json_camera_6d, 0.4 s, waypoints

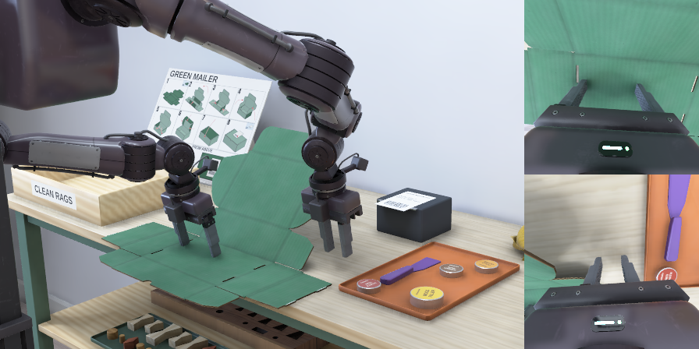R 146 141 1651, 17 91 38, 70 17 -70, 35. L -130 145 1769, 21 88 42, 70 17 -70, 90. Base. Camera 631, -4 -96 -27
{"right": {"position": [0.146, 0.141, 1.651], "rotation": [0.696, -0.382, 0.608, 0.698, 0.166, -0.696], "gripper": 0.035}, "left": {"position": [-0.130, 0.145, 1.769], "rotation": [0.687, -0.441, 0.578, 0.696, 0.170, -0.698], "gripper": 0.090}, "base": [0.000, 0.000, 0.000]}

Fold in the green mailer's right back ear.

{"right": {"position": [0.147, 0.141, 1.654], "rotation": [0.696, -0.381, 0.609, 0.699, 0.165, -0.695], "gripper": 0.035}, "left": {"position": [-0.131, 0.157, 1.773], "rotation": [0.687, -0.438, 0.579, 0.697, 0.172, -0.697], "gripper": 0.091}, "base": [0.000, 0.001, 0.000]}
